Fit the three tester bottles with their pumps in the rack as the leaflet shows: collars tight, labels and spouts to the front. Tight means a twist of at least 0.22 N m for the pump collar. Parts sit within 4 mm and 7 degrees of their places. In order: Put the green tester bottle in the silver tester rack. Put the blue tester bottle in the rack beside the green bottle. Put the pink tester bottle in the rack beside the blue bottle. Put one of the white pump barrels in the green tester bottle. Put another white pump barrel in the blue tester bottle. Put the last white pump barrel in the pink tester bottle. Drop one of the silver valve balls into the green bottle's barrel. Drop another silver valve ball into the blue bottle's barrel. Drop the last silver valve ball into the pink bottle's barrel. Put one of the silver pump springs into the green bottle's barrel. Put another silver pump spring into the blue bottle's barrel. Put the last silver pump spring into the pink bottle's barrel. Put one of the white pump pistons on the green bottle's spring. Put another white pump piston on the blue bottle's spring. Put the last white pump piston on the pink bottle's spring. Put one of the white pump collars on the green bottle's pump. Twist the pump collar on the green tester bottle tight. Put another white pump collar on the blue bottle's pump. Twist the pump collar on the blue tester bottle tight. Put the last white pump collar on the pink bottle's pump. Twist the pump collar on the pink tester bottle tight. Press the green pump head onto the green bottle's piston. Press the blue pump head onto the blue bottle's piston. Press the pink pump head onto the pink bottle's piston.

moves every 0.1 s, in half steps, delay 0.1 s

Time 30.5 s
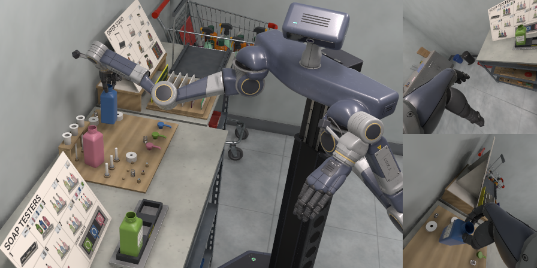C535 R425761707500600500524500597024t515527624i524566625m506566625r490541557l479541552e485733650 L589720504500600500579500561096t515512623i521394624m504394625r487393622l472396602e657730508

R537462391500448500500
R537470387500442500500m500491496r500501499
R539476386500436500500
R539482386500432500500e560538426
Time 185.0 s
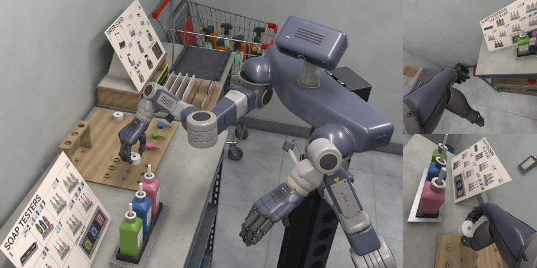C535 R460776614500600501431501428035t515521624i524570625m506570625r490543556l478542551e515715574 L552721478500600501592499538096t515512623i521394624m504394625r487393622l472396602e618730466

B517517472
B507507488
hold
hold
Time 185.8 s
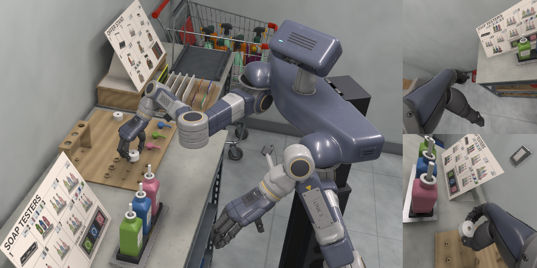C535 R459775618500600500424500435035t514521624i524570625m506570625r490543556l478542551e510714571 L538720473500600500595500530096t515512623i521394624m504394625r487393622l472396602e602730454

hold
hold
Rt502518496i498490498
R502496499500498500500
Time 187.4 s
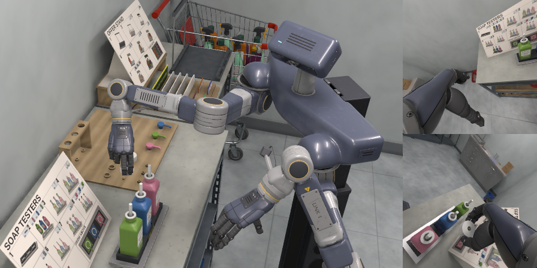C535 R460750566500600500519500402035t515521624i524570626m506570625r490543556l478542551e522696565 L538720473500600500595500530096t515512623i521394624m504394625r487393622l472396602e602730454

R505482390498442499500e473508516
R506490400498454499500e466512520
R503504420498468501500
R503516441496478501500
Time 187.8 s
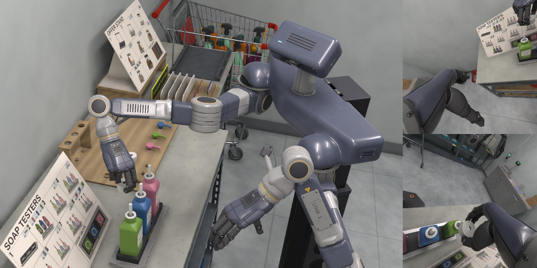C535 R462745541500600501560501420035t515521624i524570626m506570626r490543556l478542551e517697568 L538721473500600500595500530096t515512623i521394624m504394625r487393622l472396602e602730454

R503524468496488499500
R503528489498496499500
R500518500
Rt503518496
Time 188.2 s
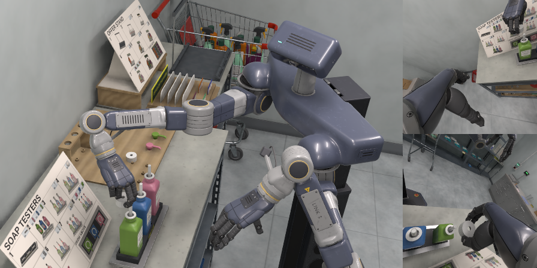C535 R462750532500600500569500428035t515521624i524570626m506570626r490543556l478542551e512702570 L538720473500600500595500530096t515512623i521394624m504394625r487393622l472396602e602730454

hold
hold
hold
hold
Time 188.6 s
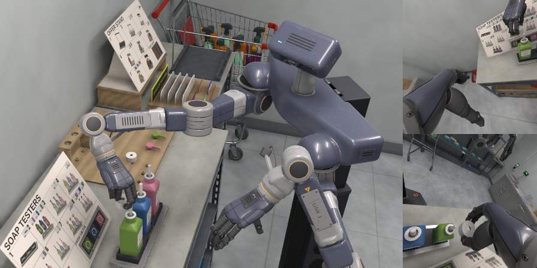C535 R462751532500600500569500428035t516521624i524570626m506570625r490543556l478542551e512702570 L538720473500600500595500530096t515512623i521394624m504394625r487393622l472396602e602730454

hold
R515508514
R526518524
R527522521501498502500
R520524517
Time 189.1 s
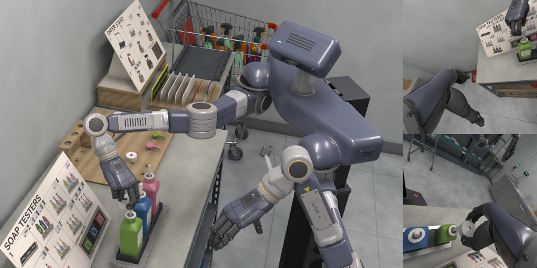C535 R464753534500600500569499428035t516521624i524570626m506570625r490543556l478542551e516703567 L538720473500600500595500530096t515512623i521394624m504394625r487393622l472396602e602730454

R510524512t500518496
R504520507e502504499
R501518504
R501512502
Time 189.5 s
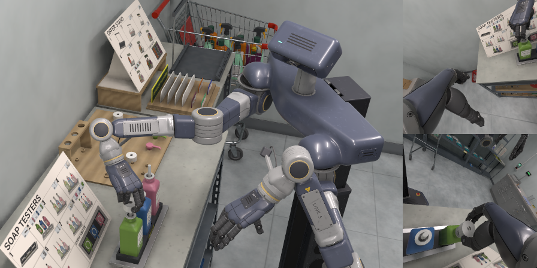C535 R467759536500600500569500428035t516521624i524570626m506570625r490543556l478542551e519704564 L538720473500600500595500530096t515512623i521394624m504394625r487393622l472396602e602730454

R502506501
hold
hold
hold
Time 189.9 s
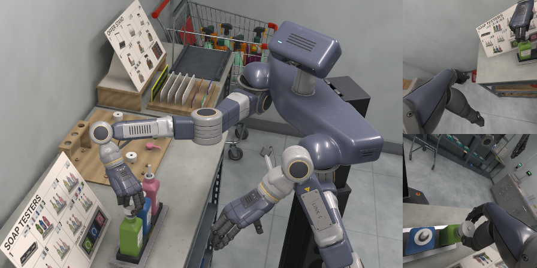C535 R467760536500600500570500428035t515521624i524570626m506570626r490543556l478542551e519705564 L538720473500600500595500530096t515512623i521394624m504394625r487393622l472396602e602730454

R501512504
R501524504
R503524503
R503518503
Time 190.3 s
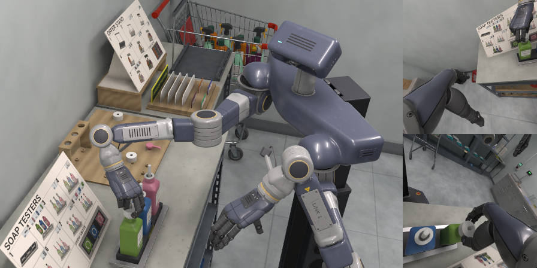C535 R467764536500600500570500428035t515521624i524570626m506570626r490543556l478542551e519707564 L538720473500600500595500530096t515512623i521394624m504394625r487393622l472396602e602730454

R503512503
R501508504
R501506504
hold
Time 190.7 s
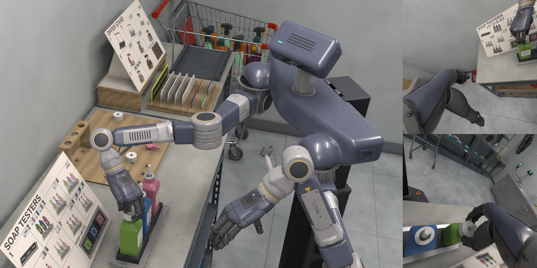C535 R467766536500600500570500428034t515521624i524570626m506570626r490543556l478542551e519708564 L538720473500600500595500530096t515512623i521394624m504394625r487393622l472396602e602730454

hold
hold
Re500512500
Re498524499
R501502504500506500500
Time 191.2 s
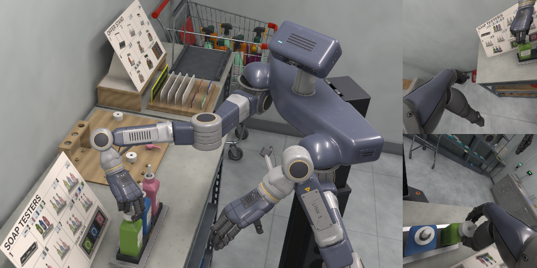C535 R467766536500600500570500428034t515521624i524570626m506570626r490543556l478542551e519709564 L538720473500600500595500530096t515512623i521394624m504394625r487393622l472396602e602730454

R502502501500524500500
R502502501500546500500
R501502502501574502500e558484470
R501504502501592502500
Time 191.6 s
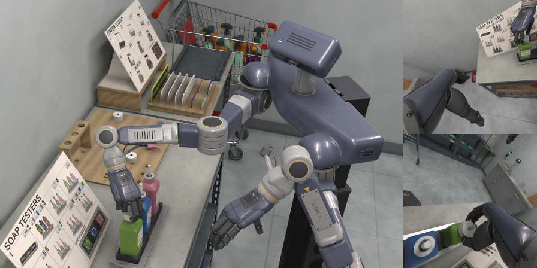C535 R467767536500600500549500413034t514521624i524570626m506570626r490543556l478542551e523711561 L538720473500600500595500530096t515512623i521394624m504394625r487393622l472396602e602730454

R503504503500600500500
R501502504500602500500
R501502502500602500500
R501504502500600500500e595514482
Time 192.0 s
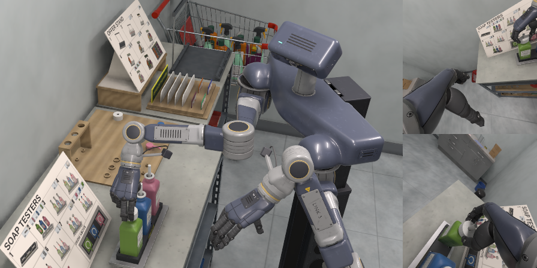C535 R467767536500600500476500403034t514521624i524570626m506570626r490543556l478542551e542709554 L538720473500600500595500530096t515512623i521394624m504394625r487393622l472396602e602730454

R501504504500598500500
R501504504501596502500e582516497
R501502504501588502500
R501502502500580500500
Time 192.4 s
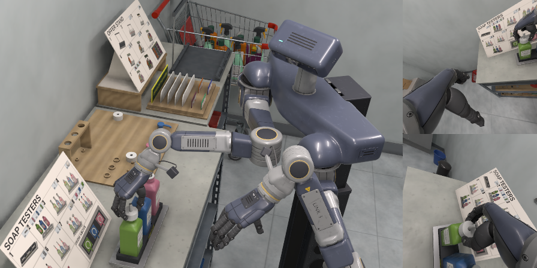C535 R467767536500600500417500444034t514521624i524570626m506570626r490543556l478542551e561711552 L538720473500600500595500530096t515512623i521394624m504394625r487393622l472396602e602730454

R501502502500578500500
R502502501500578500500t504518496
R502502501500580500500
R502502501502584499500
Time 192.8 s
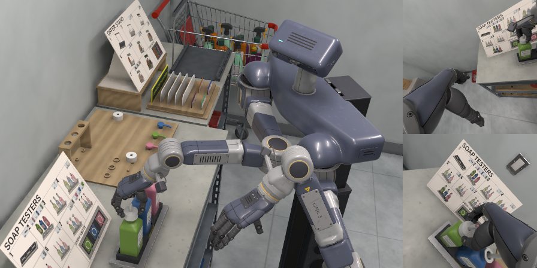C535 R466767536500600499400500499034t514521624i524570626m506570625r490543556l478542551e569719552 L538720473500600500595500530096t515512623i521394624m504394625r487393622l472396602e602730454

R501504504502590499500
R501504504500594500500e439508497
R501502504500598500500
R501502504500586500500e415480502
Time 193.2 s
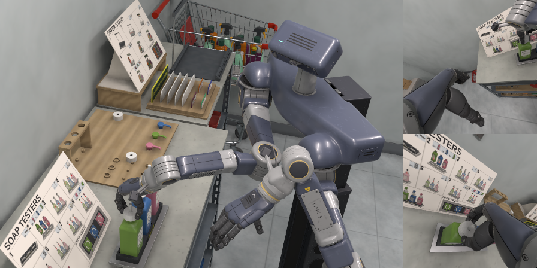C535 R466767536499600500422499563034t515521624i524570626m506570625r490543556l478542551e561725553 L538721473500600500595500530096t515512623i521394624m504394625r487393622l472396602e602730454

R501502504500566500500
R503500503498540499500
hold
hold
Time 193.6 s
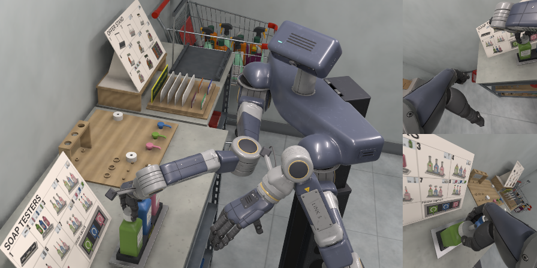C535 R466767536499600500454499589034t515521624i524570626m506570625r490543556l478542551e547722553 L538720473500600500595500530096t515512623i521394624m504394625r487393622l472396602e602730454

R503502503499498498500t502516496m500493498
R503502503499492498500t501507499i499496499m500497499e506496498
R502502501500476500500t500499500i500501500m500501500e526500495
R502502501500456500500t499498500i500502500m500502500
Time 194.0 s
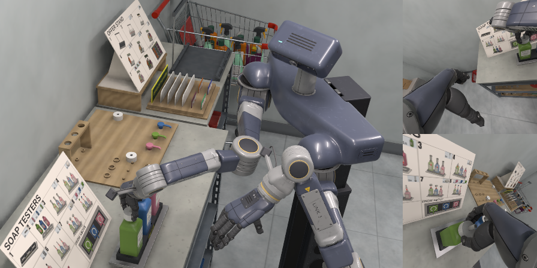C535 R466767536500600500450500587036t516520624i524571626m506570625r490543556l478542551e547721553 L538720473500600500595500530096t515512623i521394624m504394625r487393622l472396602e602730454

R502502501500428500500t499497500i500503500m500503500
R502498501498408501500t499497500i500503500m500504500e583508498
R501496504499404502500t499494500i500507500m500507500r500498502l500499501e571488500
R501496504501408502500t500497500r500498506l501498506
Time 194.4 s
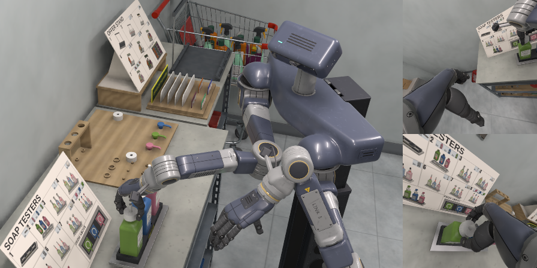C535 R467768536501600500411501545043t515516624i524574626m506575625r490542556l478542551e562724552 L538720473500600500595500530096t515512623i521394624m504394625r487393622l472396602e602730454

R501498504501414502500t500499500r500500505l500499504e529456500
R499498502501420502500i500501500r500500503l500499503
R501498502501424502500r500500502l500500502e491460498
R501498504500424500500r500500502e476500497
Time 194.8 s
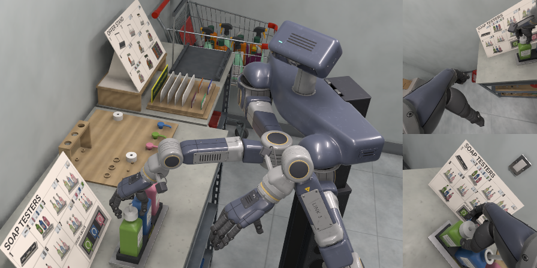C535 R466767536500600500402500482050t515514624i524579626m506579625r490541561l478540555e569715552 L538720473500600500595500530096t515512623i521394624m504394625r487393622l472396602e602730454

R501498504500422500500r500500502e462536497 Le498502501
R501498504500416500500r500500502l500500502
R503500503500406500500r500500502
R502500501500398500500r500500502
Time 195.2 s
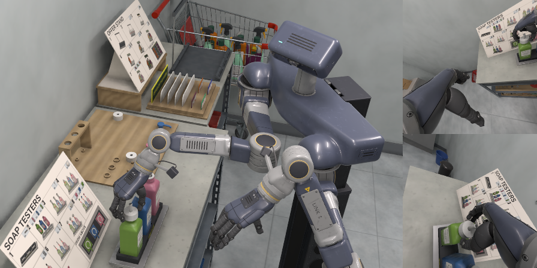C535 R466767536500600501430500429050t515514624i524579626m506579625r490541564l478540558e561717552 L538720473500600500595500530096t515512623i521394624m504394625r487393622l472396602e602730454

R502500501500396500500l501500501
R503500503499396498500r500499501e397488520
R504500505499396498500e398486528
R503496503499396498500
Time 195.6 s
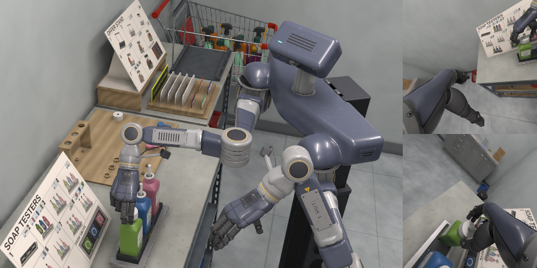C535 R466767535499600500501500400050t515514624i524579626m506579625r490540566l479540559e540715554 L538720473500600500595500530096t515512623i521394624m504394625r487393622l472396602e602730454

R504498505501396498500e408504542
R504500507501406498500
R504500505500426500500
R504500505500452500500
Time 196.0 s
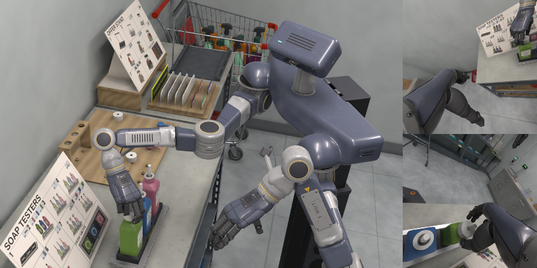C535 R466767536499600500568501427050t515514624i524579626m506579625r490540566l479540559e521715562 L538720473500600500595500530096t515512623i521394624m504394625r487393622l472396602e602730454

R504498505499478498500
hold
hold
hold
R501500504500504500500t500505500i500495500m500495500
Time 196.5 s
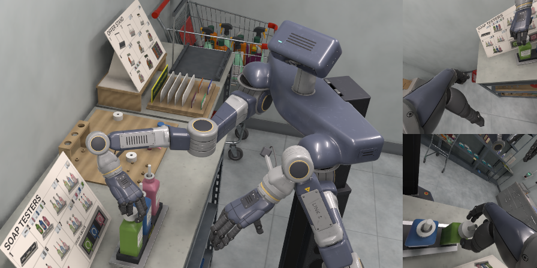C535 R467767536500600500579500439050t515514624i524579626m506579625r490540566l479540559e516716566 L538720473500600500595500530096t515512623i521394624m504394625r487393622l472396602e602730454

R501498504500506500500
R503498503500506500500t500505500i500494500m500495500
R503498503501504502500t500504500i500494500m500495500
R503498503501504502500t500504500i500494500m500495500
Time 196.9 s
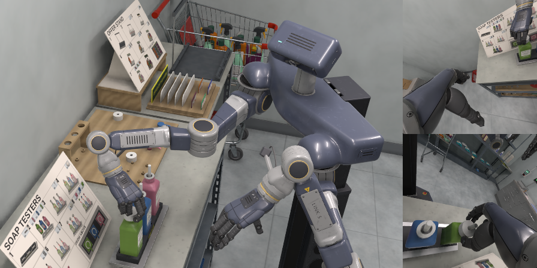C535 R467767536500600500577500436041t515519624i524574626m506574625r490540566l479540559e517716565 L538720473500600500595500530096t515512623i521394624m504394625r487393622l472396602e602730454

R501500504500508500500t500499500i500499500m500495500
R501500502500524500500t500503499i500497499m500499499
R502500501500542500500t501511498i499494498m500497498r500500498l500500499e530492481 Le500502500
R503498503498568501500t502518496i499492498m500494497r500500497l500500497
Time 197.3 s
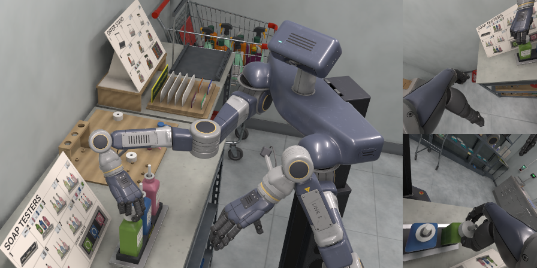C535 R467767536500600501570501429038t515518625i524571626m506571626r490540566l479540559e519716564 L538720473500600500595500530096t515512623i521394624m504394625r487393622l472396602e602730454

R502498501498590501500t503519496i499491498m500492498r500500497
R502498501500600500500r500500497l501500498e583494463
R501498504500602500500r500500497l501501498e588492468
R501500504501602502500r500500497l501501498e594498472
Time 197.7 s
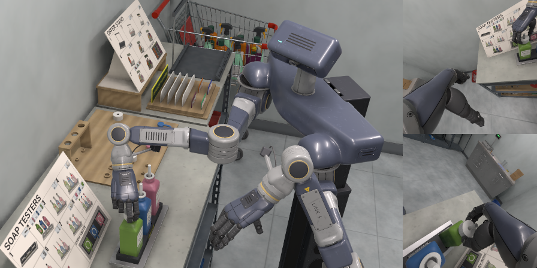C535 R467768536500600500514500401035t514520624i524570625m506571625r490540562l479540556e534714556 L538720473500600500595500530096t515512623i521394624m504394625r487393622l472396602e602730454

R501500504501602502500r500500497l500500498
R501500504500602500500r500500497l500500498e596508486
R501500502500600500500
R501498502502592501500r500501498l500501498e573506499
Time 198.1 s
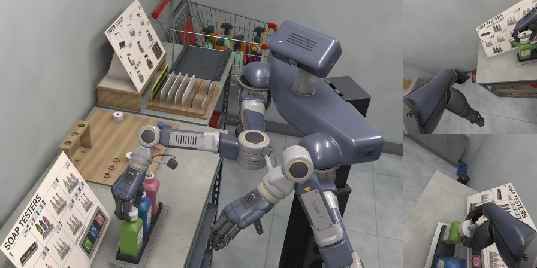C535 R467768536500600500440500420035t514520624i524570625m506571625r490540559l479540554e555715552 L538720473500600500595500530096t515512623i521394624m504394625r487393622l472396602e602730454

R501498502502584501500
R500500500501580502500
R500500500501578502500r499501499l500501499
R501498502502578499500e501538504
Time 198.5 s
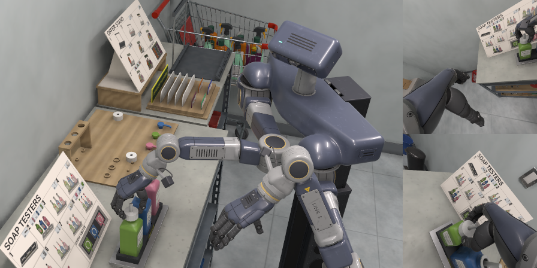C535 R466768536500600500403500475035t515520624i524570625m506571625r491541557l479541552e568719552 L538720473500600500595500530096t515512623i521394624m504394625r487393622l472396602e602730454

R501498502500584500500
R501500502500590500500t504518496r500502499e465520500
R501500502500596500500
R501500502498600501500
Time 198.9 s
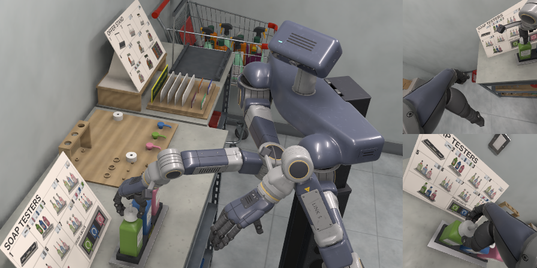C535 R466768536500600500407500537035t515520624i524570625m506570625r490542556l478542551e566726553 L538720473500600500595500530096t515512623i521394624m504394625r487393622l472396602e602730454

R501500504500588500500e415480502
R502498506499568498500
R501498504498542499500
hold
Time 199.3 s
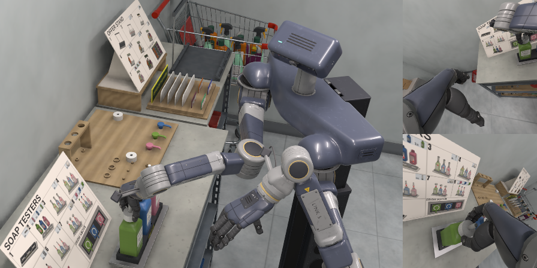C535 R466768536499600501449499586035t516520624i524570625m506570625r490543556l478542551e549723553 L538720473500600500595500530096t515512623i521394624m504394625r487393622l472396602e602730454

hold
hold
hold
Rt501516497m500494498e498494501
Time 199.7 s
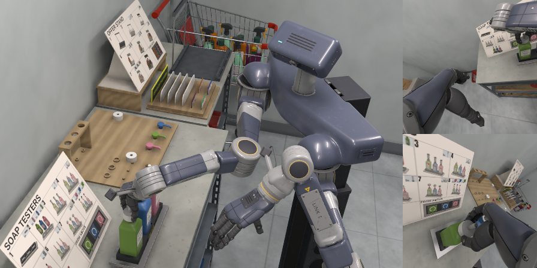C535 R466768536499600500455499589035t516520624i524571625m506570625r490543556l478542551e547723553 L538720473500600500595500530096t515512623i521394624m504394625r487393622l472396602e602730454

R501500502500494500500t501507499i499496499m500497499
R503500503500476500500t500499500i500501500m500501500
R503498503500454500500t500498500i500502500m500502500e553510495
R502500501500428500500t500497500i500503500m500503500
